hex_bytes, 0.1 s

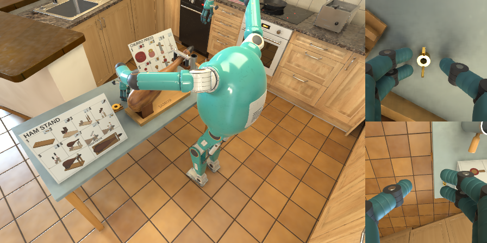R 213 647 1608, -4 100 0, -71 -2 -71, 34, tips 0 -26 145, 12 25 147, -12 25 147. L -349 983 1079, 0 100 -5, 20 5 98, 32, tips 0 25 145, 12 -24 146, -12 -24 147. Base. Camera 1788, 3 75 66, 100 -5 0

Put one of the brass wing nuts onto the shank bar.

800800800800800800BAE800800800800800800800800800800801807800800800BE5800800800800800800800800800800800800
